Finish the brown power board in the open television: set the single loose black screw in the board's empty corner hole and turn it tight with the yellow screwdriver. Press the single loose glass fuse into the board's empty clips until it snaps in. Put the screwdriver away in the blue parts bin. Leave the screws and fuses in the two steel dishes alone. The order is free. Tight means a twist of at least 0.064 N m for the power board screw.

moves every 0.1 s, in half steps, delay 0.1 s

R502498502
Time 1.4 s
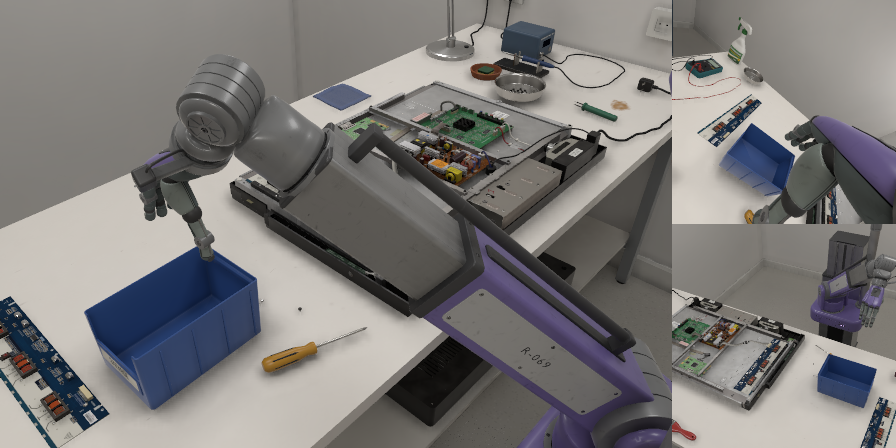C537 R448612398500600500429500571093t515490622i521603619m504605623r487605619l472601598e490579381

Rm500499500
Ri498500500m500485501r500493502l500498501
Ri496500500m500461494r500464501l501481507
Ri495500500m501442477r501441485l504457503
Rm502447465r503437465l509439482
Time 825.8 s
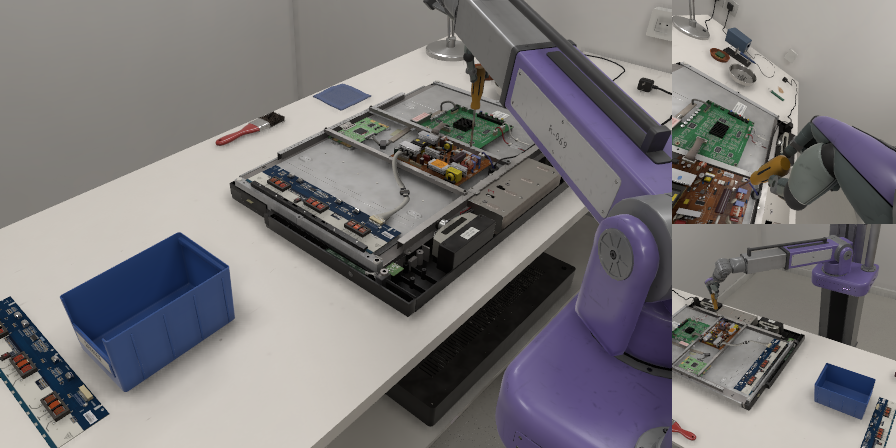C537 R574633558498600500586502550003t515529622i516561622m507533571r493529565l483531558e559586516

R502518498
R500512498
R500506498
R500502498
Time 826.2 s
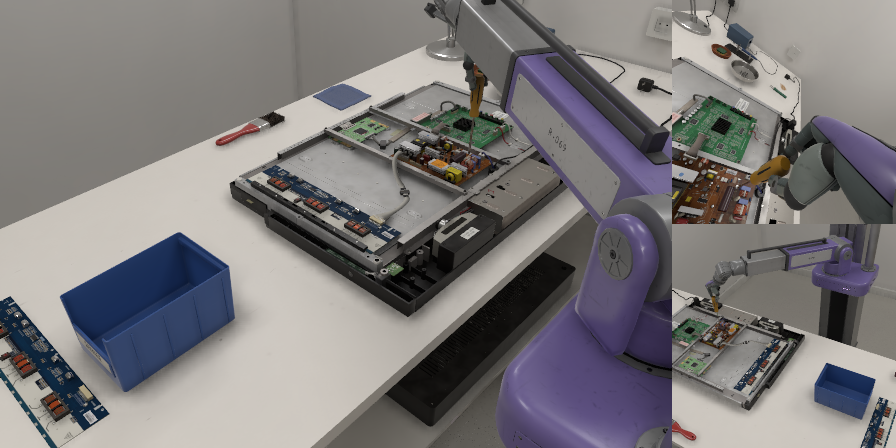C537 R574637557498600499586502550003t515529622i516561622m507533571r493529565l483531558e559588516

hold
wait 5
R500500498
hold
R500498498
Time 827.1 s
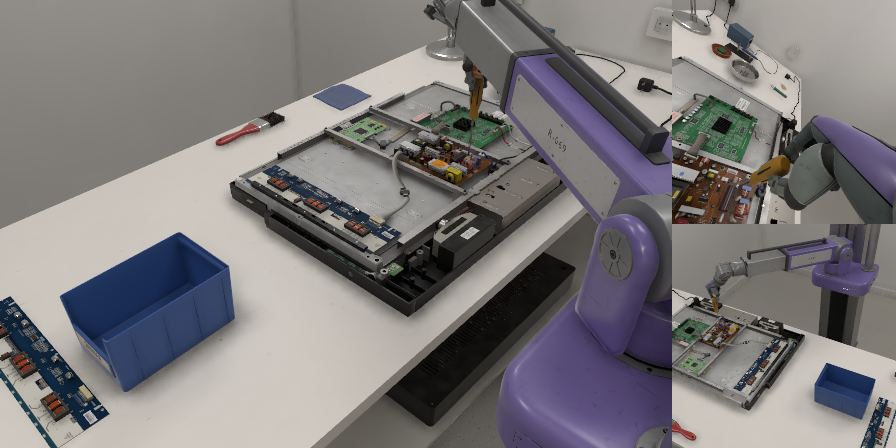C537 R574637557498600499586502550003t515529622i516561622m507533571r493529565l483531558e559589516

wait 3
R502500500t503532485m500500499r499500498l500500499
hold
R502500498
hold
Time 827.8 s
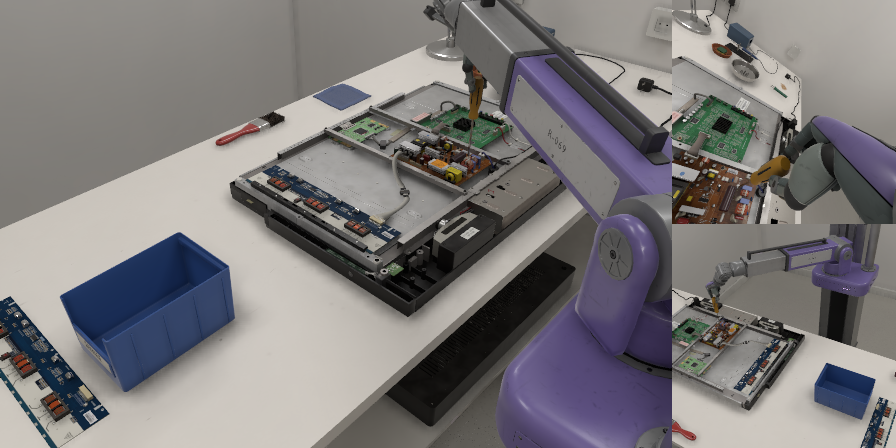C537 R574637557498600499586502550003t515529622i516561622m507533570r492529564l483531557e559589516

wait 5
R500498500
hold
R500498500
R500498500
hold
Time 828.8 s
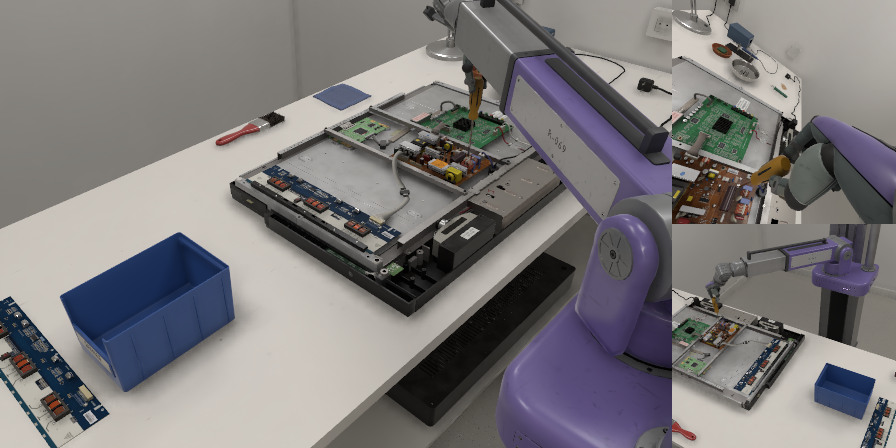C537 R574638558498600499586502550003t514529622i516561622m507533570r492529564l482531557e559589516

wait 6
R502498500
hold
hold
R500500498
Rt505532485
hold
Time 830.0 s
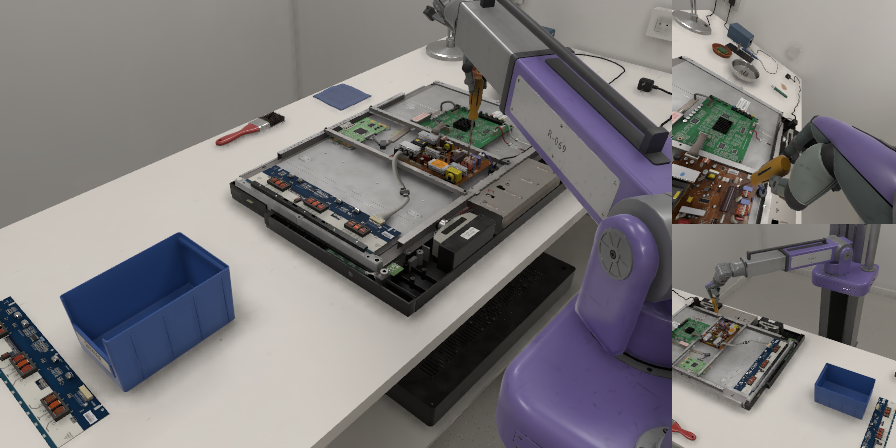C537 R574638558498600499586502550003t515529622i516561622m507533570r492529564l482531557e559589516

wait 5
R502498498
hold
hold
hold
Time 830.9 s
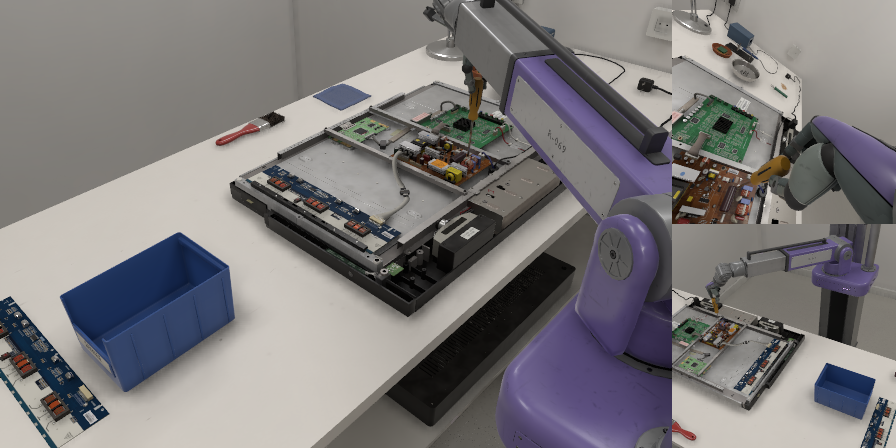C537 R574638558498600499586502550003t515529622i516561622m507533570r492529564l482531557e559589516

hold
R502498498
hold
hold
R502498500
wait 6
R500500498
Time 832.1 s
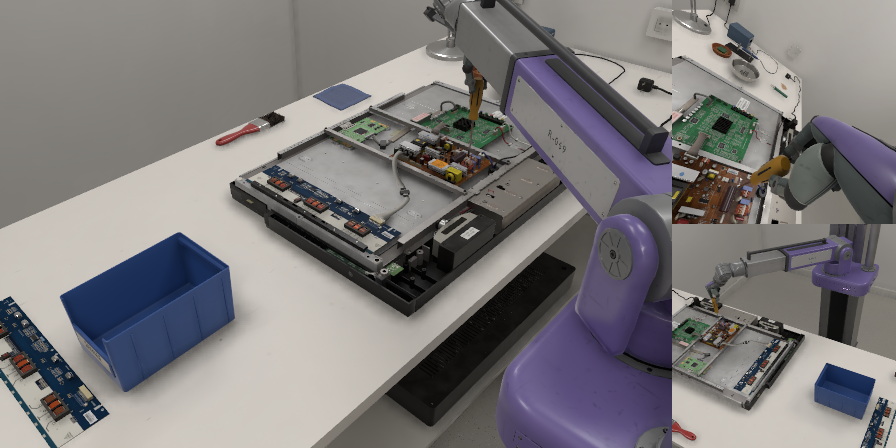C537 R574638558498600499586502550003t515529622i516561622m507533570r492529564l482531557e559590516

hold
hold
R502498498
hold
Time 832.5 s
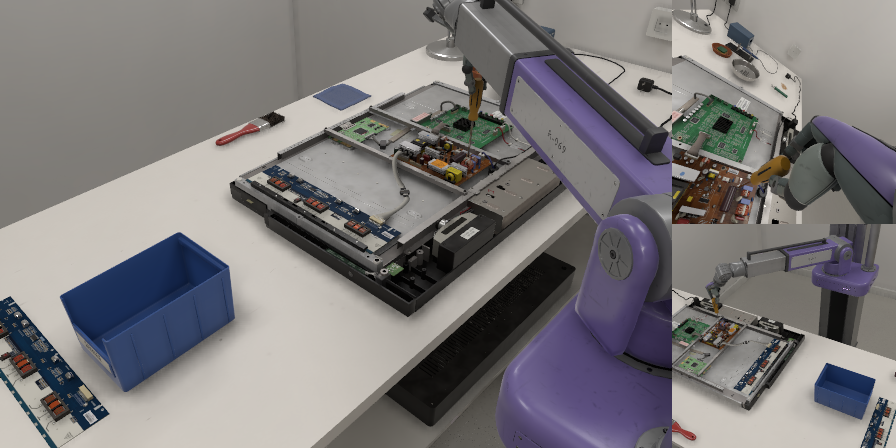C537 R574638558498600499586502550003t515529622i516561622m507533570r492529564l482531557e559590516

hold
hold
hold
hold
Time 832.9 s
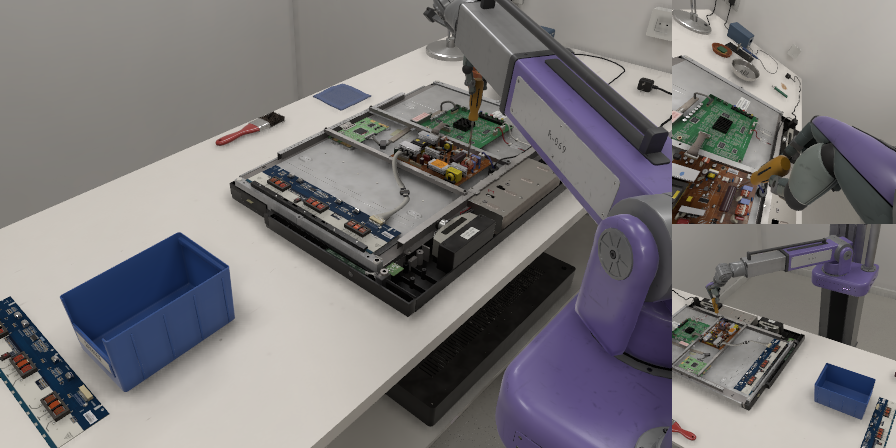C537 R574638558498600499586502550003t515529622i516561622m507533570r492529564l482531557e559590516

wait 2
R502498500
hold
R502498500
hold
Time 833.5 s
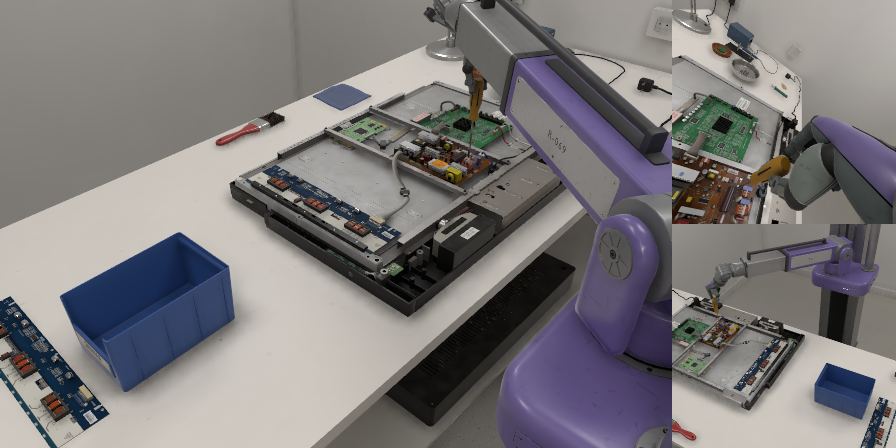C537 R574638558498600499586502550003t515529622i516561622m507533570r492529564l482531557e559590516

R502498500
hold
R502498500
hold
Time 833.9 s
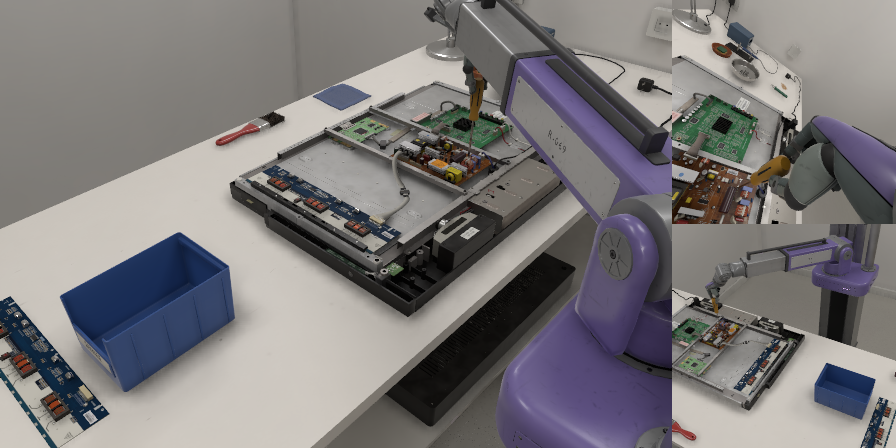C537 R574638558497600499586502550003t515529621i516561622m507533570r492529564l482531557e559590516

hold
hold
hold
hold
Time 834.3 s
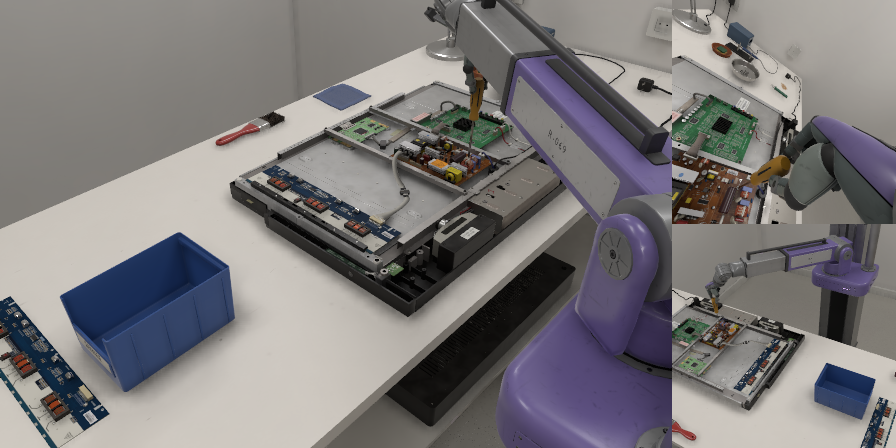C537 R574638558497600499586502550003t515529621i516561622m507533570r492529564l482531557e559590517

hold
hold
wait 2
R502498500
hold
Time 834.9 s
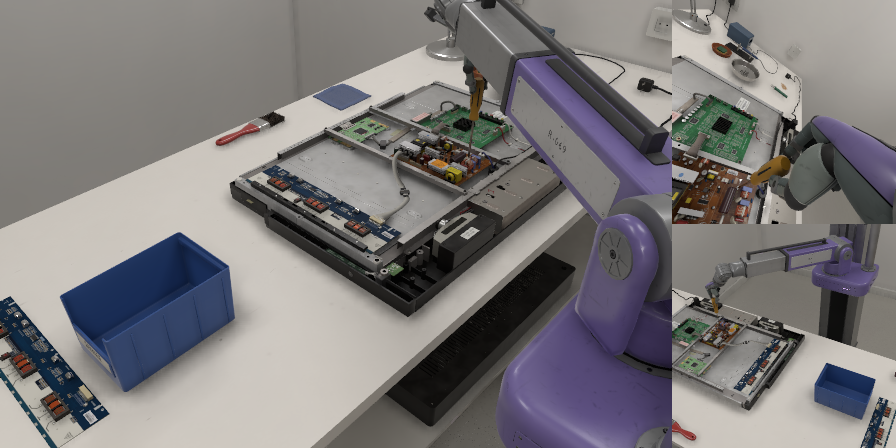C537 R574638558498600499586502550003t515529621i516561622m507533570r492529564l482531557e559590517

R502498500
hold
R502498500
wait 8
R502498500
Rt506532485
